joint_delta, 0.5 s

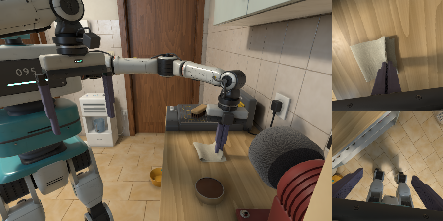R joints 107 0 -78 86 -73 102 -90, 365 72 213, 0 0 -100, 0 -100 0, 128. L joints 89 52 -92 57 -86 90 -45, 542 457 29, -5 -5 -100, 76 64 -7, 2. Torso joints 362. Camera 820 -72 408, -67 64 -37, 69 72 -1

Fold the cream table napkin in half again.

L500501500502500499501534
